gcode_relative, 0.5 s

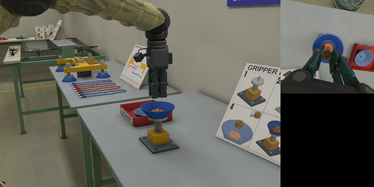R 782 -112 199, 0 1 -100, -8 100 1, 25. Camera 585 -1043 458, 14 95 -27, 99 -15 -3

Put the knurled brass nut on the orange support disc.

G91 G1 X0.0 Y2.4 Z-11.9 A0.0 B0.0 C0.0 S20.7
